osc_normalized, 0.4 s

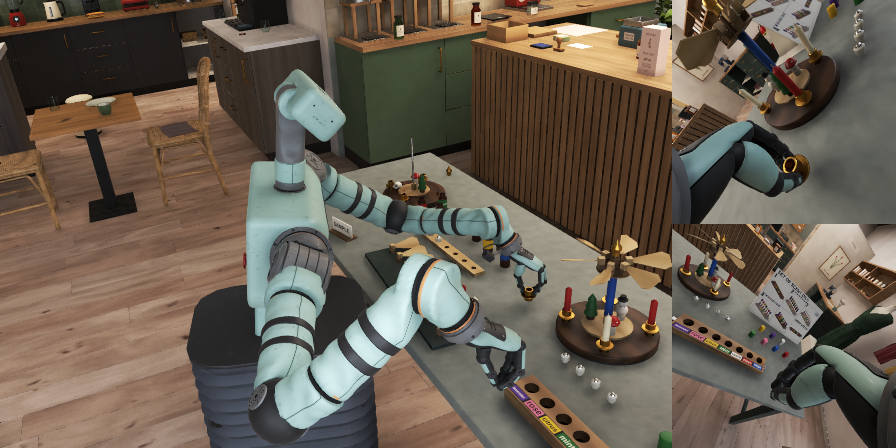R 321 -546 311, 0 1 -100, 100 -8 0, 0, tips 12 36 104, 18 44 105, 3 41 105. L 600 39 44, 0 0 -100, -92 39 0, 13, tips 13 -24 105, 17 -52 105, 4 -48 105. Base. Camera 86 -1211 928, 4 89 -45, 99 -9 -10

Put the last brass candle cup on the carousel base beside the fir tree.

[0.000, 0.000, 0.000, 0.000, 0.000, 0.000, 1.00, 0.000, 0.000, 0.000, 0.000, 0.000, 0.000, 0.000, 0.000, 0.000, -0.001, 0.296, 0.403, -0.001, -0.002, 0.224, 0.99, 0.000, -0.013, -0.012, 0.003, 0.007, -0.006, 0.000, 0.000, 0.000, 0.000, 0.000, 0.000]
